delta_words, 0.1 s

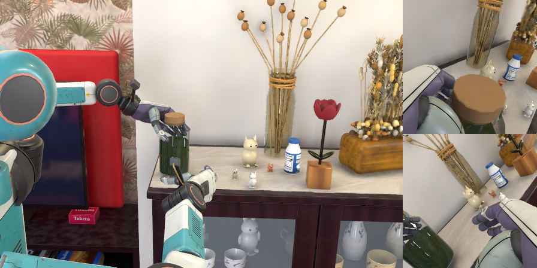R -30 499 1152, -47 21 86, 87 -1 48, 93, tips 15 -14 120, 21 108 117, 4 109 121, -13 110 118, -28 105 96. L -66 447 1323, 61 67 -42, -57 0 -82, 79, tips 15 0 123, 21 -96 121, 4 -93 123, -13 -92 119, -28 -92 103. Camera 579, 1 32 95, 100 -2 0

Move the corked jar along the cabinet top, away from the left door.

R right 18 up 8 near 30 tipaway 0t500499499i500500500r500500500l500500500 L right 10 up 2 away 40 ccw 3 close 15t503453491i499525502m501513500r501506500l500500500
